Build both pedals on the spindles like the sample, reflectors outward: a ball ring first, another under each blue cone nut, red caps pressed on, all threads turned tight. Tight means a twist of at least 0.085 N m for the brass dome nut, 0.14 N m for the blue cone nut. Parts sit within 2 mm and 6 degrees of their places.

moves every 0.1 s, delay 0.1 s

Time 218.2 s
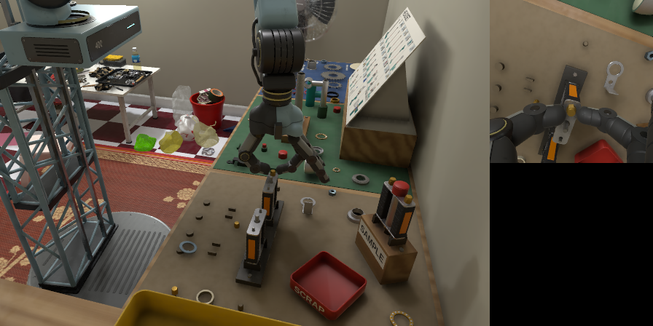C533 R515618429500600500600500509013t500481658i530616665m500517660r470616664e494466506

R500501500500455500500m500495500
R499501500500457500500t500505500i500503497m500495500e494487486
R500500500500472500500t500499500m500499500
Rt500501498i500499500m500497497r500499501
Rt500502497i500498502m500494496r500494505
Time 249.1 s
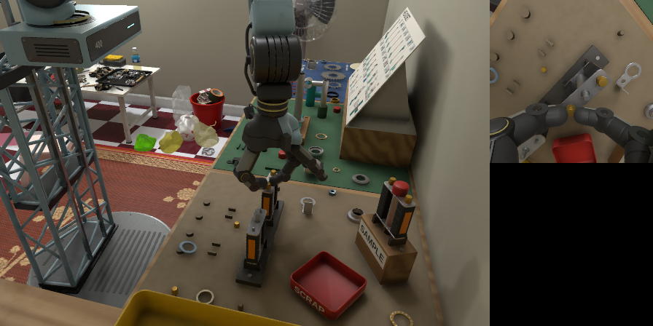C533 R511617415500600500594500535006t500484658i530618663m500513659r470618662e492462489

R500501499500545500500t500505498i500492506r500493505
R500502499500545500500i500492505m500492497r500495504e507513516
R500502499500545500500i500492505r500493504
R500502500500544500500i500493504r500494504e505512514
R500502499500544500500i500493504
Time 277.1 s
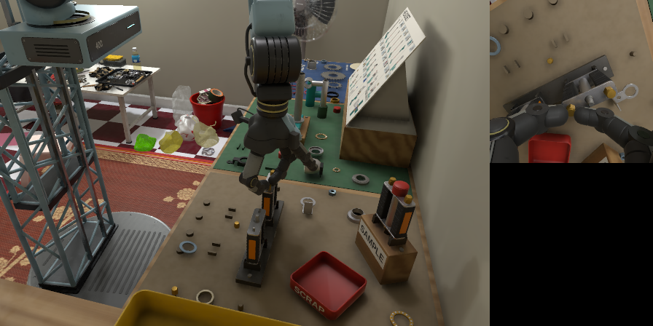C533 R511618415500600500570500572006t500484658i530620661m500513660r470620661e492463489

R499501500500524500500t500504498i500492506m500493497r500493505e504507512
R500502500500538500500i500492506m500492496r500492506
R500502500500544500500i500492505r500493505e507513517
R500502500500544500500i500492505r500493505
R500502500500544500500i500492505r500495503e506513515
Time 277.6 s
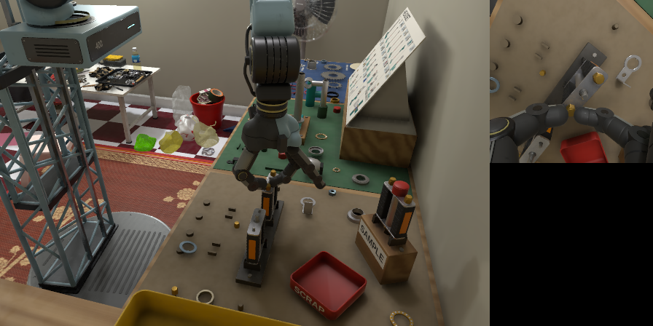C533 R511618415500600500595500532006t500484658i530610669m500513660r470611668e495467495

R500502500500543500500i500492505r500498501
R500502499500543500500e505512513
R499502499500543500500i500497502r500497501
R499501499500543500500e505512512
R499502499500543500500r500495503
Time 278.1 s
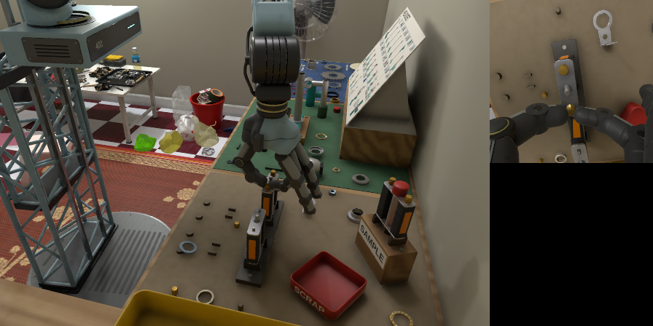C533 R511618415500600500585500447006t500484658i530600675m500513660r470604672e498474501

R500502499500543500500t500505497i500501499r500494503e504511511
R500502500500543500500
R499502500500543500500e503510509
R499501500500528500500t500503499i500500501m500496498r500501500
R500501500500494500500t500501500m500499500r500503499
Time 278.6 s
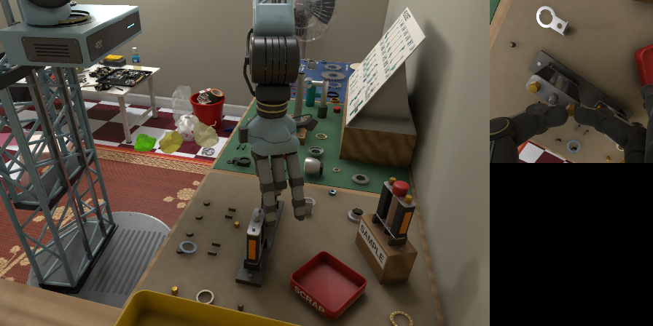C533 R511618415500600500524500403006t500484658i530601674m500513660r470598675e500480506

R499502499500468500500t500499500m500501500e497491494
R500502500500458500500e497491493
R501501501500456500500t500498500i500499500m500502500
R501501501500456500500t500498500m500502500e496488491
R499501499500457500500t500498500i500500499m500502500
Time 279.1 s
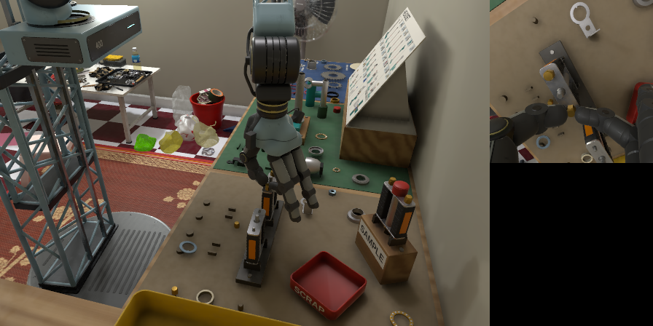C533 R511618415500600500575500434009t500483658i530598676m500515660r470601674e499476503

R500501500500457500500i500511493r500508495e495488491
R500500500500457500500
R500501501500457500500i500523485r500513491e494486490
R500501500500457500500i500517489r500514490
R500501501500456500500t500503500i500522483m500498500r500516488e494488489
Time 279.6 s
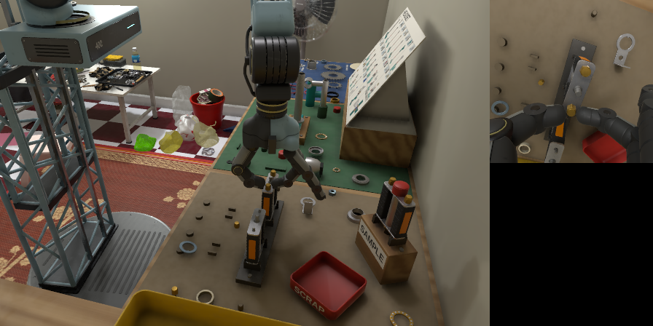C533 R511618415500600500600500507012t500481658i530606672m500516660r470611667e496470498

R500500500500456500500t500505500i500516487m500495500
R499501501500456500500t500505500e493487487
R500501500500466500500t500504500m500495500
R500501500500484500500t500500499i500504496m500498498
R500502500500507500500t500502498i500500499m500495497r500497502
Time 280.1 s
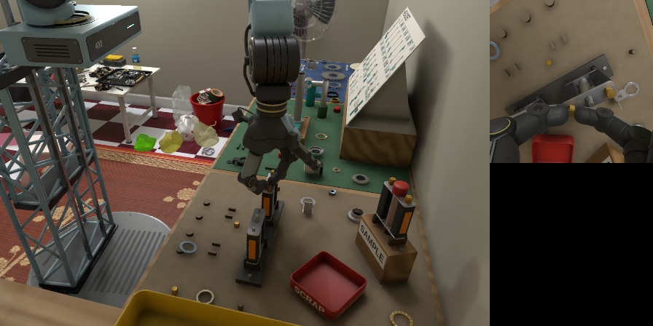C533 R511618415500600500571500571006t500485659i530622660m500513661r470625657e493464491

R500502500500529500500i500498502r500495505e505509512
R500501499500541500500t500503498i500497502r500493506
R500502499500544500500i500498501m500494497r500492506e507513516
R500502499500544500500t500504498i500497502r500492506
R500501499500544500500i500498501m500493497r500492506e506513515
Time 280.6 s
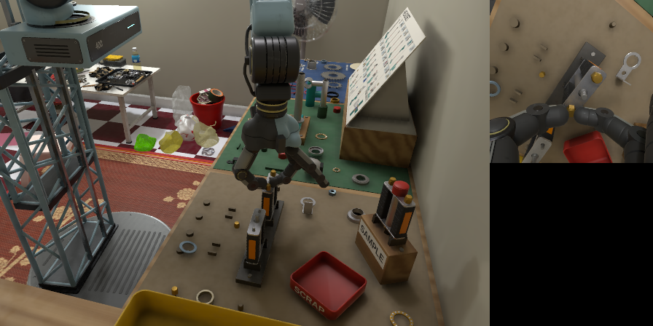C533 R511618415500600500598500520005t500484658i530613667m500513660r470616664e495468495

R500501499500544500500i500499500m500492496r500492505
R500502499500543500500t500505498i500499500r500492505e505513513
R499502499500543500500r500492505
R499502499500543500500i500503498r500492505e504511511
R499502499500543500500
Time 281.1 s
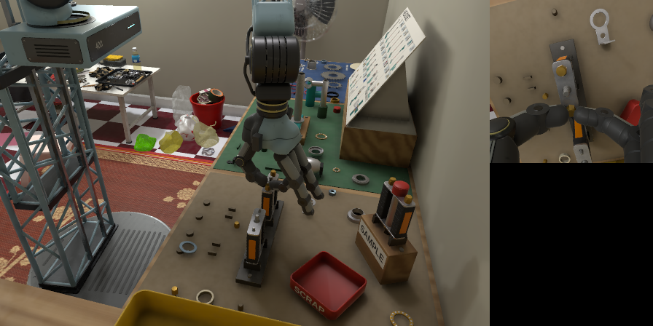C533 R511618415500600500582500443005t500485658i530604673m500513660r470605672e498475502

R499502499500543500500e504512510
R499502499500543500500
R499502499500542500500t500504498e503510508
R499502499500518500500t500502499i500501499m500497499
R499502499500484500500t500499500i500500501m500501500e499496498
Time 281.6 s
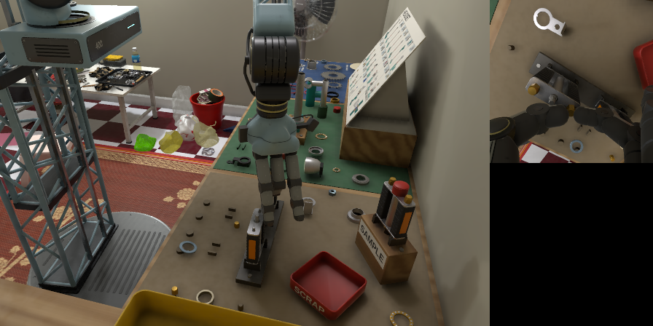C533 R511618415500600500522500402005t500484658i530605672m500513660r470601674e500480507

R499502500500463500500r500499501
R500502500500457500500t500499500e497490492
R501501500500456500500t500499500m500502500
R501501501500456500500t500497500i500502499m500503500r500501499e496488491
R500501500500457500500m500503500
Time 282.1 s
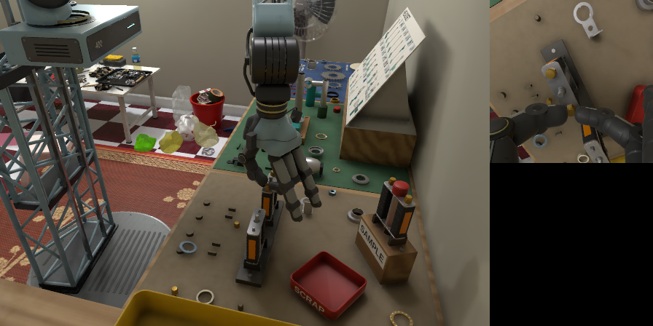C533 R511618415500600500578500438008t500483658i530604673m500515660r470600675e499477504

R500501500500457500500t500498500i500503498m500502500r500503498e495488491
R500501500500457500500i500508494r500513492
R500501501500457500500i500511492r500514491e494487490
R500500500500457500500i500509493r500513491
R499501501500456500500t500504500i500517487m500497500r500514488e494487489
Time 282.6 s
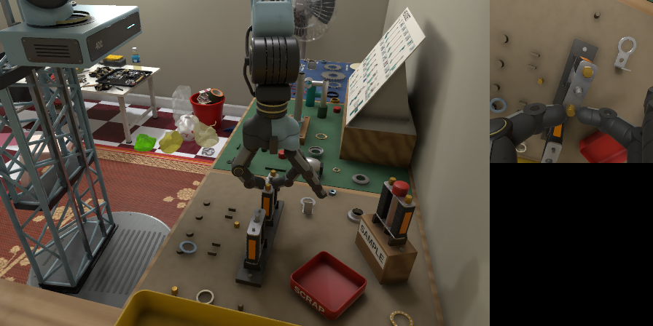C533 R511618415500600500600500504013t500481658i530608670m500517660r470610668e496470498

R500500500500456500500t500505500m500495500r500511491
R500501500500457500500t500505500
R500501500500470500500t500504500m500495500e495490491
R500501500500487500500t500500499m500498499
Rt500501498i500500499m500495497r500497502
